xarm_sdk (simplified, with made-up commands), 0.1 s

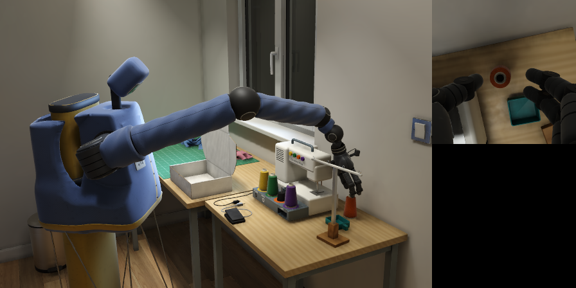R 1004 213 137, 30 11 -95, 35 -94 0, 64, tips 0 -44 177, 15 42 178, -15 42 178. Camera 835 -1646 858, -21 94 -27, 98 21 -4
arm.set_servo_cartesian([1004.3, 213.0, 137.1, 179.8, -18.6, 20.8])
arm.set_gripper_position(355)
arm.move_thumb(0.0, -43.8, 176.5)
arm.move_index(15.2, 42.2, 177.8)
arm.move_middle(-15.2, 42.3, 178.1)

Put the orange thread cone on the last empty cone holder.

arm.set_servo_cartesian([1003.3, 220.6, 128.7, 179.8, -19.1, 21.3])
arm.set_gripper_position(357)
arm.move_thumb(0.0, -43.5, 176.6)
arm.move_index(15.2, 42.5, 177.9)
arm.move_middle(-15.2, 42.7, 178.2)
